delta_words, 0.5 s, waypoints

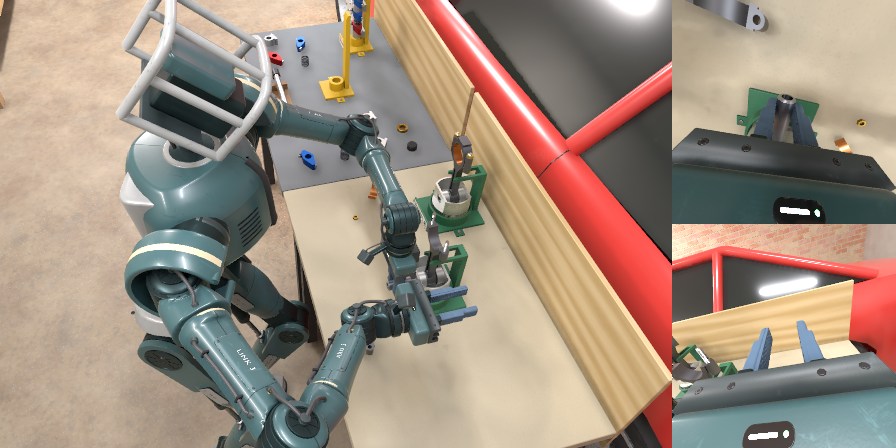R 246 914 590, 97 0 25, 25 0 -97, 36. L 141 1102 760, 1 100 -8, -24 8 97, 23. Base. Camera 1170, 0 76 65, 100 0 0

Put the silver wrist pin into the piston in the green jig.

R right 0 L right 8 up 1 away 2 tipaway 0 close 23 B500500500
